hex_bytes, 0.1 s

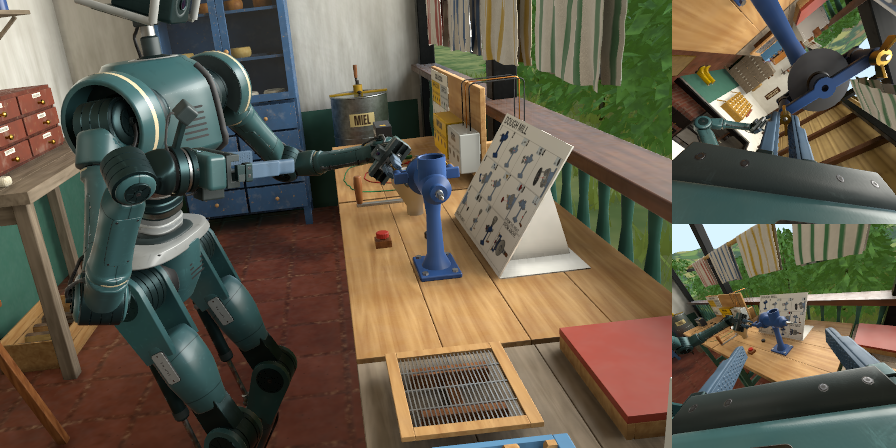R -133 203 909, 78 14 61, 62 -1 -79, 110. L 94 355 1360, 2 0 -100, 67 -74 1, 13. Base. Camera 560, -4 33 94, 99 11 0

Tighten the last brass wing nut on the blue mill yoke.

8008008008008008000008038017F87FD7FAAACF1F800800800
